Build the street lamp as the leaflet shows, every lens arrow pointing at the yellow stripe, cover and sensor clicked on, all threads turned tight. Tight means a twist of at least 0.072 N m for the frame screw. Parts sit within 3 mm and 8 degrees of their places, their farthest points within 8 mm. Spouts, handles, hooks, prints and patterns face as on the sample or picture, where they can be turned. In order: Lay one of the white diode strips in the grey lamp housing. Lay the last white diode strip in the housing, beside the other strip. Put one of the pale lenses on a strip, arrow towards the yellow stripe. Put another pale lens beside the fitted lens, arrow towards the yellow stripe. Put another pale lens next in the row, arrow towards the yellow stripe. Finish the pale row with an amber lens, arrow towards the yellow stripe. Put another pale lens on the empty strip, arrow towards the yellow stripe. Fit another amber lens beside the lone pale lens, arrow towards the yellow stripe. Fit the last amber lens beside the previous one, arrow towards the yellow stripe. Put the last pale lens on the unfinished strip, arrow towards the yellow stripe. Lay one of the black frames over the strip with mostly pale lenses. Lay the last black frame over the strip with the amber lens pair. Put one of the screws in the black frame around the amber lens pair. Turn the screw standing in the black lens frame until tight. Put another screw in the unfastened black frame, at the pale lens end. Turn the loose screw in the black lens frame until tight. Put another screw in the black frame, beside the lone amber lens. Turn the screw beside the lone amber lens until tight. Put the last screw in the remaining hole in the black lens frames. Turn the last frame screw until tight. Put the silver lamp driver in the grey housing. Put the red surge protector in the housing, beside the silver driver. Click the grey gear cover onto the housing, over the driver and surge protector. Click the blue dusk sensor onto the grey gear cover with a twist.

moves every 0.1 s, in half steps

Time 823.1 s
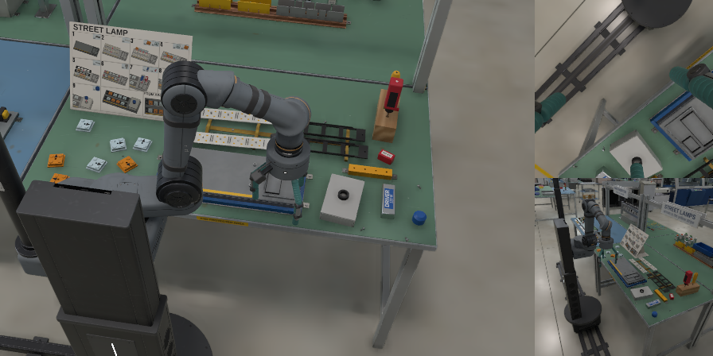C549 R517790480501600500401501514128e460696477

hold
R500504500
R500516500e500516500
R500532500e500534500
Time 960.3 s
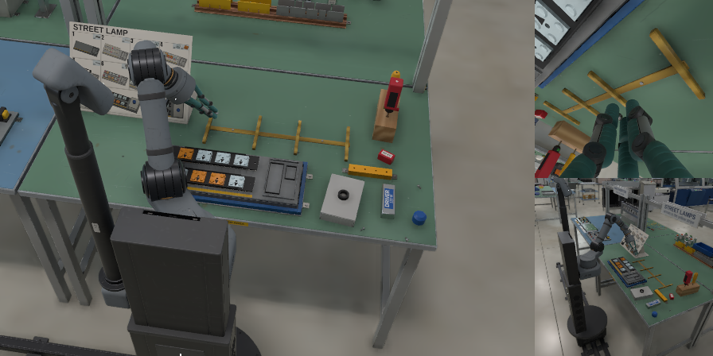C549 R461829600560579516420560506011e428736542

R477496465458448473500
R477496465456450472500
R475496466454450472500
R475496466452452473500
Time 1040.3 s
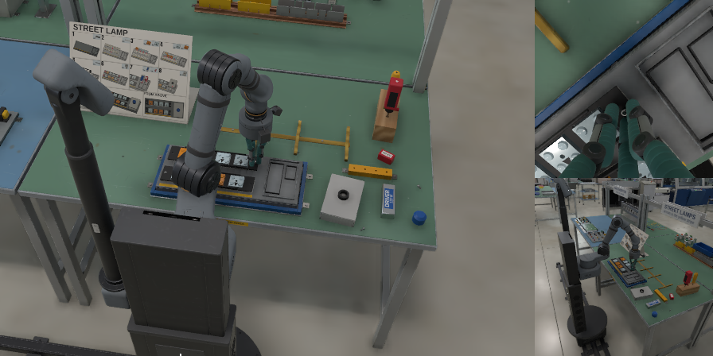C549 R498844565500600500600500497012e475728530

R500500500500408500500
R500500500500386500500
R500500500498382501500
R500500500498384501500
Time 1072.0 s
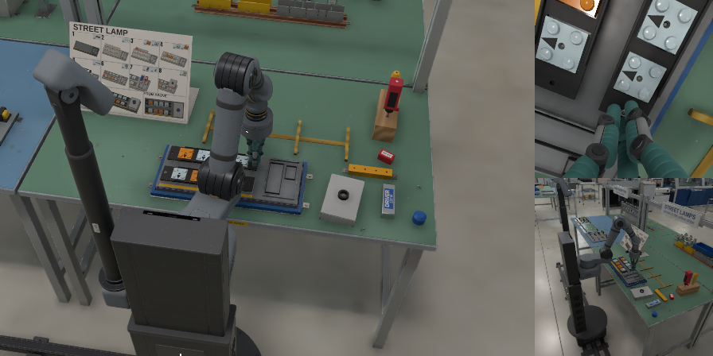C549 R498845565500600500422501562007e484727527

R498500501501610497500
R498500501502610499500
R498498501502610499500
R498498501500612500500
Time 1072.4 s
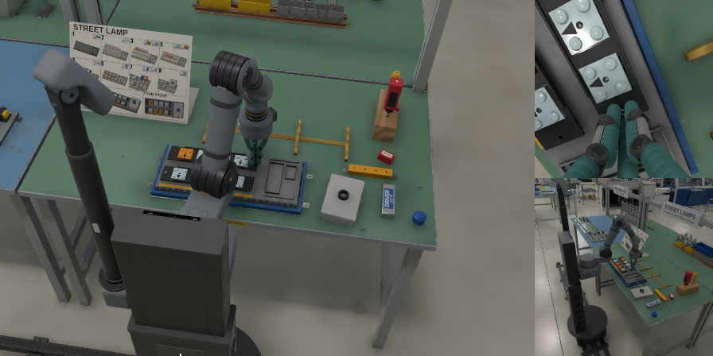C549 R498845565500600500493500600007e481727528

R498498501500612500500
R498498501499612498500
R498498501499610498500
R498500501502606499500
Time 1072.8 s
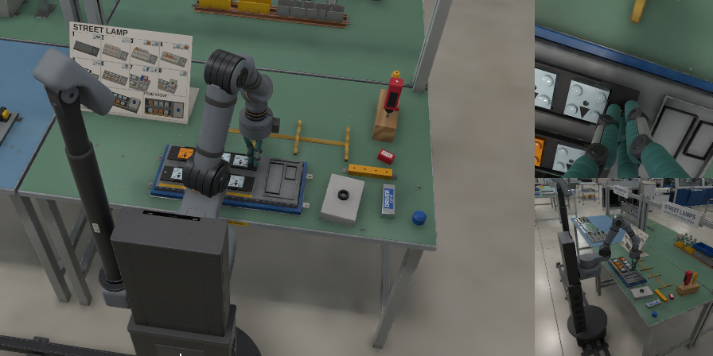C549 R498845565501600500569500573008e478728530

R500500500500458500500
hold
hold
hold
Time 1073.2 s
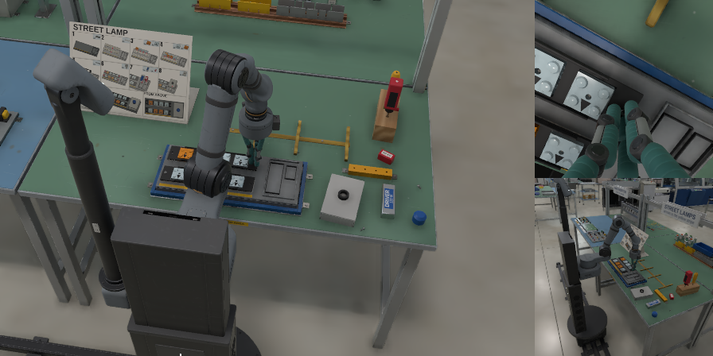C549 R498845565501600500546500589007e479728530

hold
R500500500500546500500
R500500500500592500500
R498500501499608498500
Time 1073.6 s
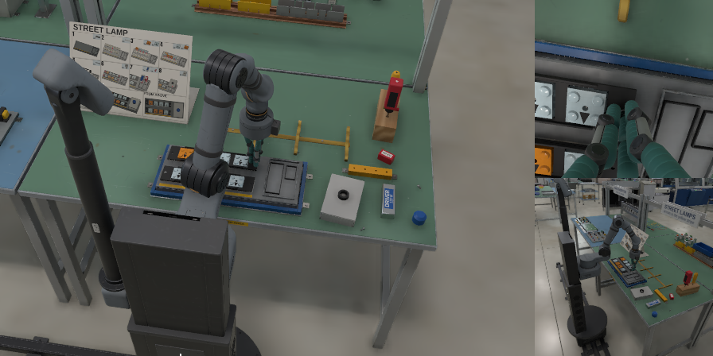C549 R498845565500600500579500561008e478728530

R498500501499604498500
R498500501501578497500
R500500500500552500500
R500500500500538500500
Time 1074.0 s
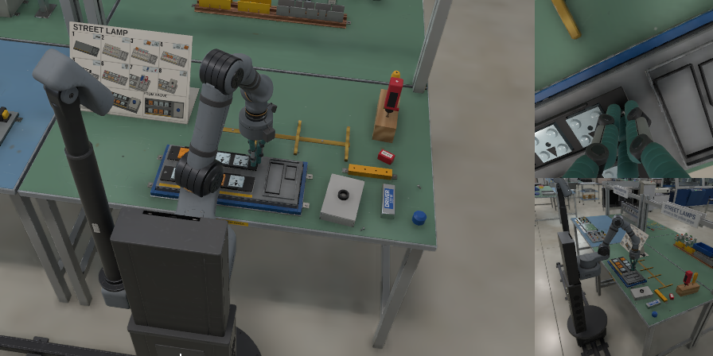C549 R498845565500600500599500513007e476728530

R500500500500536500500
R498500501500536500500
R498500501500534500500
R498500501500522500500
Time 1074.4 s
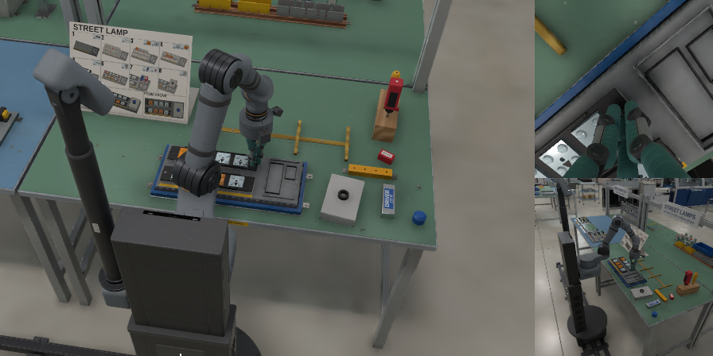C549 R498845565500600500599500488007e475728531

hold
hold
R498500501500498500510
R498500501500498500505
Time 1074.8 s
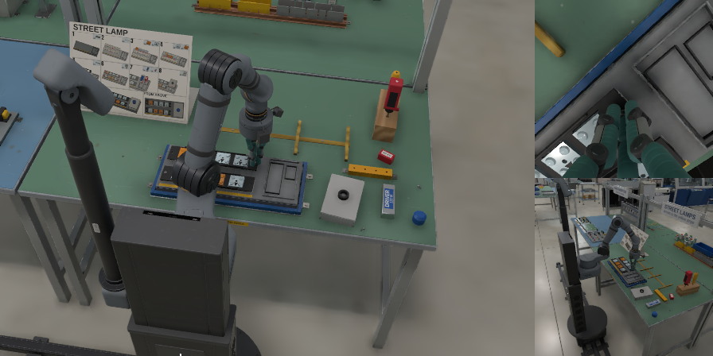C549 R498845565501600500599499487010e475728531

hold
R502500499
R502496499
R502480499
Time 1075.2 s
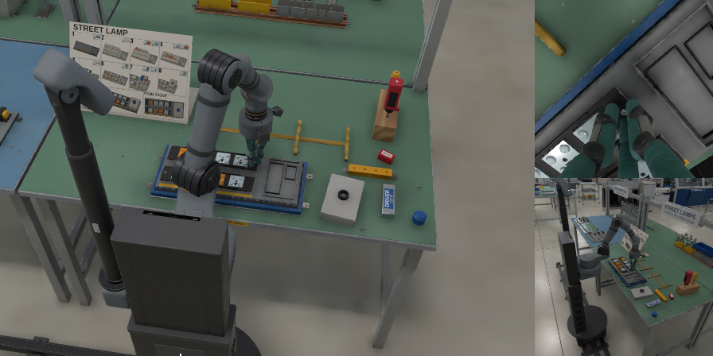C549 R498844565500600500599500487012e475728530

R500460500
R500450500
R500454500
R500472500
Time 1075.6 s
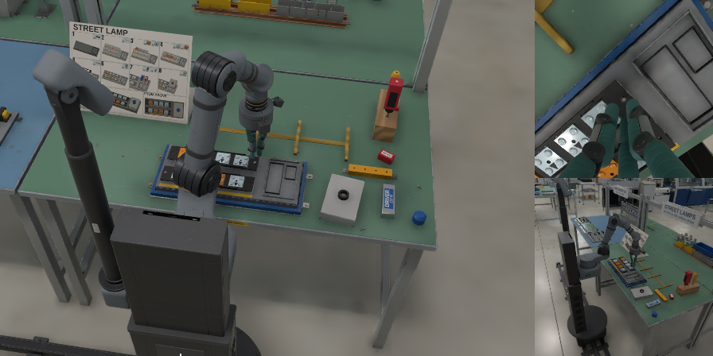C549 R498834565501600500599499487012e472726525

hold
hold
hold
B500501500
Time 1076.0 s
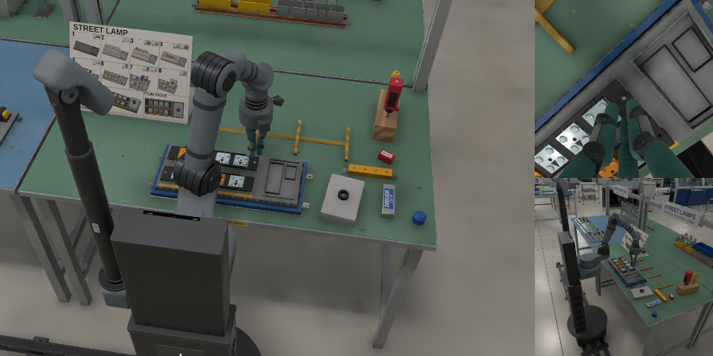C549 R498834565500600500599499487012e471726524

B500509500
B500524500
B500539500
B500549500
